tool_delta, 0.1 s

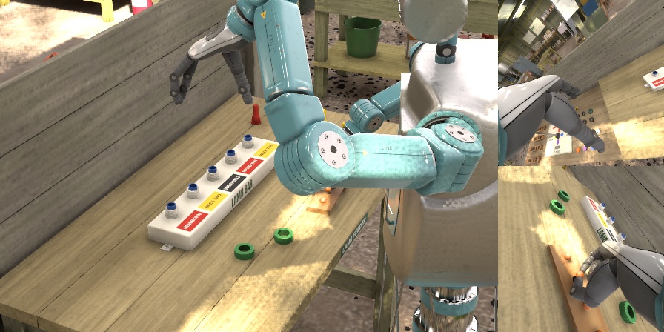R 176 1068 1784, 0 100 0, -98 0 -22, 3, tips 18 33 106, 18 59 107, 6 44 71. L -73 557 1254, 0 100 0, 99 0 -16, 96, tips 15 12 123, 21 -106 124, 4 -106 125. Base. Camera 1087, -1 48 87, 100 2 0

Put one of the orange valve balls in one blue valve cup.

R504536482500500500497t500505498i501494498m500500498 L500500500 B500500500
